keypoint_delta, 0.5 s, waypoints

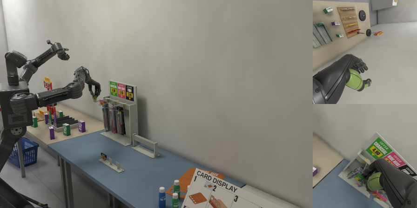R -473 513 2212, 2 100 2, 69 -3 73, 3, tips 15 37 125, 21 55 125, 5 54 125, -12 53 122, -27 52 109. L -750 216 2530, 32 -14 94, 48 -83 -29, 28, tips 15 -25 124, 21 -68 125, 4 -68 125, -13 -69 121, -27 -70 110. Base. Camera 863, 0 26 97, 100 1 0

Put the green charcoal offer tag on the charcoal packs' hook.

R499517499504500503497500496t499511496i500492497m500498499r499498499l499500500 L500500500499503501503496498t500500500i500499500m500500500l500500500 B500500500
